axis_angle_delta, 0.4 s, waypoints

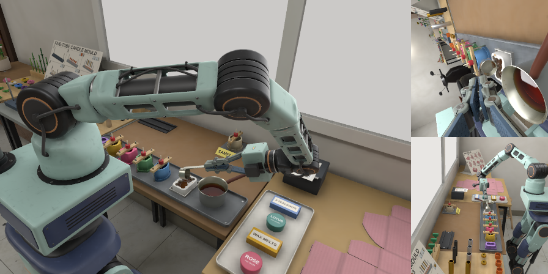R 361 -158 114, -17 91 -38, 6 -38 -92, 2. Base. Camera -229 -519 634, 72 47 -52, 56 -83 3

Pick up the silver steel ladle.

position: -0.2 0.6 0.8; rotation: -0.99 -0.15 0.00 4.4; gripper: 0.0
base: 0.0 0.0 0.0
